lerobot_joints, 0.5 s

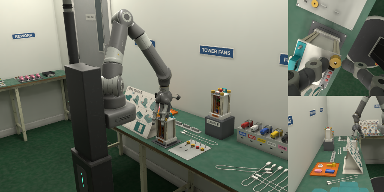R joints -41 29 -48 136 35 36 108, 426 -15 197, 0 0 -100, -93 -36 0, 22, tips 0 -25 175, 30 99 175, 0 21 177, -30 98 176. Torso joints 864. Base. Camera -709 -1259 881, 59 75 -31, 78 -63 -4
{"j1.pos": -41.2, "j2.pos": 29.1, "j3.pos": -47.5, "j4.pos": 136.0, "j5.pos": 34.5, "j6.pos": 35.9, "j7.pos": 108.1, "grip.pos": 15, "thumb_x.pos": 0.0, "thumb_y.pos": -24.7, "thumb_z.pos": 175.4, "index_x.pos": 30.3, "index_y.pos": 98.9, "index_z.pos": 175.1, "middle_x.pos": 0.0, "middle_y.pos": 21.1, "middle_z.pos": 177.5, "ring_x.pos": -30.3, "ring_y.pos": 98.1, "ring_z.pos": 175.9, "t1.pos": 864.4, "forward.pos": 0.0, "left.pos": 0.0, "turn_left.pos": 0.0}

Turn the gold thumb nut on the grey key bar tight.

{"j1.pos": -36.2, "j2.pos": 27.2, "j3.pos": -41.9, "j4.pos": 135.5, "j5.pos": 29.2, "j6.pos": 34.1, "j7.pos": 91.2, "grip.pos": 15, "thumb_x.pos": 0.0, "thumb_y.pos": -24.0, "thumb_z.pos": 175.8, "index_x.pos": 30.3, "index_y.pos": 113.2, "index_z.pos": 166.9, "middle_x.pos": 0.0, "middle_y.pos": 21.2, "middle_z.pos": 177.4, "ring_x.pos": -30.3, "ring_y.pos": 113.4, "ring_z.pos": 165.7, "t1.pos": 864.4, "forward.pos": -0.2, "left.pos": 0.0, "turn_left.pos": 0.0}
